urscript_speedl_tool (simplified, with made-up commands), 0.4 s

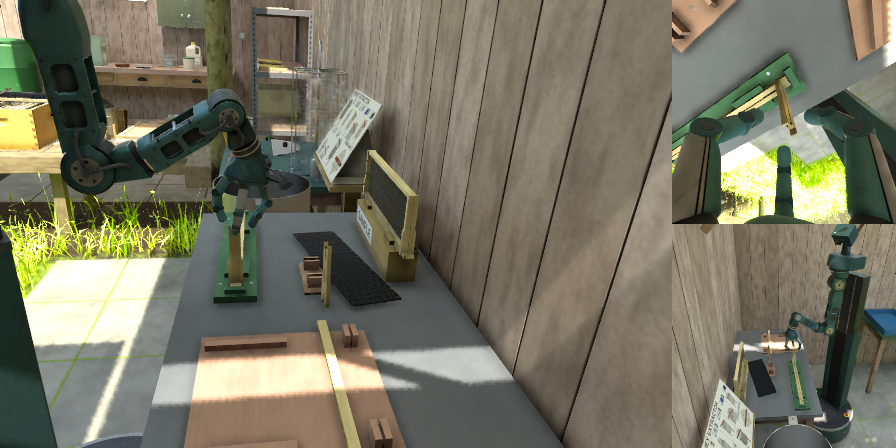R -190 392 929, -20 98 -3, -78 -18 -60, 55, tips 0 -36 152, 31 18 153, -31 18 152. Base. Camera 554, 2 38 92, 100 -5 0

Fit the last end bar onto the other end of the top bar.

speedl(in_tool([0.115, -0.090, -0.108, 0.18, 0.05, 0.25]), a=5)
rq_move(159)
set_thumb([0.000, 0.000, 0.000])
set_index([0.000, 0.000, 0.000])
set_middle([0.000, 0.000, 0.000])
set_base([0.000, 0.000, 0.000])
